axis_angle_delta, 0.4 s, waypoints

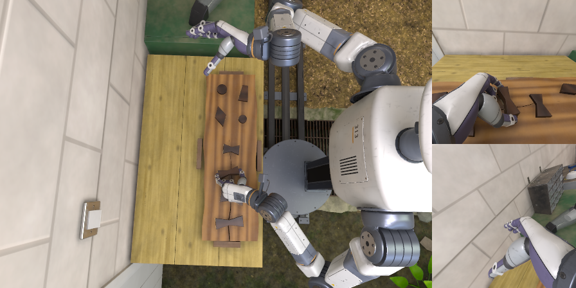R 538 -251 1279, 82 36 -45, 40 -92 0, 96, tips 15 -12 123, 21 106 124, 4 106 125, -13 107 122, -28 104 102. L 438 43 924, 14 -62 -77, -98 -20 -2, 47, tips 17 -5 125, 15 -89 125, 7 -45 63, -10 -43 56, -22 -41 51. Base. Camera 490 116 1974, 0 -17 -98, -100 -2 1

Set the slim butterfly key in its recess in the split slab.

right position: 0.0 0.0 0.0
left position: 0.2 -1.1 -0.2; rotation: -0.95 -0.21 -0.23 2.8; gripper: 3.2; thumb: 0.3 -4.5 -0.9; index: 0.4 4.4 -1.0; middle: 0.0 0.0 0.0; ring: 0.0 0.0 0.0; little: 0.0 0.0 0.0
base: 0.0 0.0 0.0
